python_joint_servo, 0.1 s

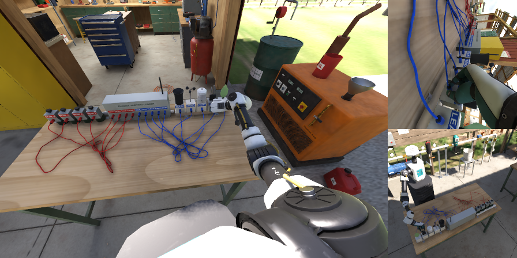R joints 33 31 69 65 -61 -107, 640 -405 66, 70 -19 -68, 27 96 0, 0, tips 15 37 124, 17 59 126, 7 45 63, -10 43 56, -22 41 51. Torso joints 395. Base. Head -22 48. Camera 70 -34 635, 61 -25 -75, -37 -93 0
arm.servo_j([0.578, 0.533, 1.210, 1.138, -1.070, -1.870])
arm.gripper.move(0.000)
arm.move_thumb(0.015, 0.037, 0.124)
arm.move_index(0.017, 0.059, 0.126)
arm.move_middle(0.007, 0.045, 0.063)
arm.move_ring(-0.010, 0.043, 0.056)
arm.move_little(-0.022, 0.041, 0.051)
torso.move(0.395)
base.move(0.000, 0.000, 0.000)
head.move(-0.383, 0.838)

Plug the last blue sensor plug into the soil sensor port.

arm.servo_j([0.621, 0.522, 1.145, 1.135, -1.069, -1.906])
arm.move_thumb(0.018, 0.065, 0.111)
arm.move_index(0.022, 0.030, 0.112)
arm.move_little(-0.022, 0.042, 0.051)
